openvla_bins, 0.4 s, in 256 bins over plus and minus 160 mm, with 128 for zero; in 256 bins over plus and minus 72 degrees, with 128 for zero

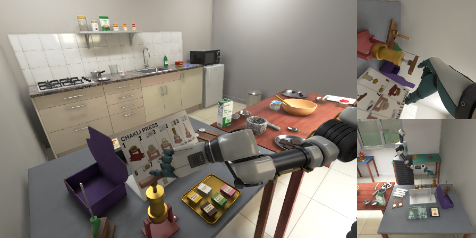R -32 136 529, -60 13 79, -73 30 -61, 67, tips 15 -9 124, 15 102 125, 6 44 74, -10 40 66, -22 39 59. Base. Camera 594, -5 -91 -41

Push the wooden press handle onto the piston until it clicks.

128 139 134 128 128 128 178 128 128 128 128 128 128 128 128 128 128 128 128 128 128 128 128 128 128
